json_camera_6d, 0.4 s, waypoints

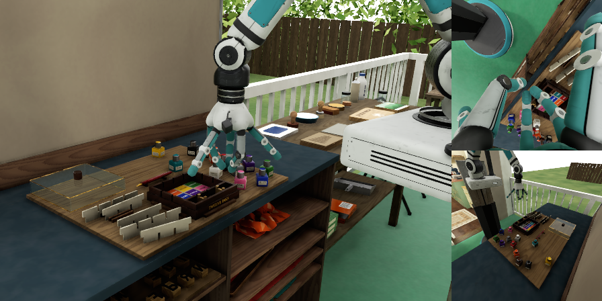R 6 32 1013, -4 95 32, -53 -29 80, 12, tips 0 -14 147, 113 -37 129, 8 11 147, -8 11 147, -113 -37 129. Base. Camera 560, 4 -95 -32
{"arm": {"position": [0.006, 0.032, 1.013], "rotation": [-0.850, 0.139, -0.508, -0.526, -0.289, 0.800], "gripper": 0.012, "thumb": [0.000, -0.014, 0.147], "index": [0.113, -0.037, 0.129], "middle": [0.008, 0.011, 0.147], "ring": [-0.008, 0.011, 0.147], "little": [-0.113, -0.037, 0.129]}, "base": [0.000, 0.000, 0.000]}

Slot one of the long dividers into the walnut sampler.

{"arm": {"position": [0.003, 0.032, 1.015], "rotation": [-0.844, 0.144, -0.517, -0.536, -0.284, 0.795], "gripper": 0.012, "thumb": [0.000, -0.015, 0.147], "index": [0.112, -0.037, 0.129], "middle": [0.008, 0.011, 0.147], "ring": [-0.008, 0.011, 0.147], "little": [-0.112, -0.037, 0.129]}, "base": [0.073, 0.007, 0.077]}
